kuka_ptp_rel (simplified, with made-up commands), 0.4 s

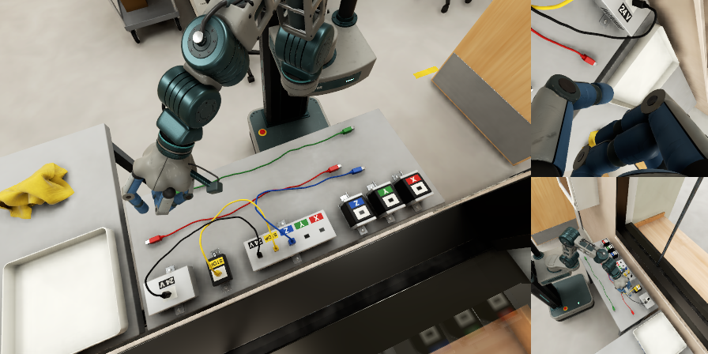R joints 35 15 10 109 10 21 30, 489 -520 224, 29 -58 -76, -4 -80 60, 23, tips 0 -22 157, -17 0 122, 0 20 157, 23 0 93. Torso joints 517. Base. Camera 692 -316 717, -38 7 -92, 27 96 -4

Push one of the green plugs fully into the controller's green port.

PTP_REL {A1 -5.03, A2 5.84, A3 -3.52, A4 6.47, A5 4.62, A6 -2.83, A7 31.10}
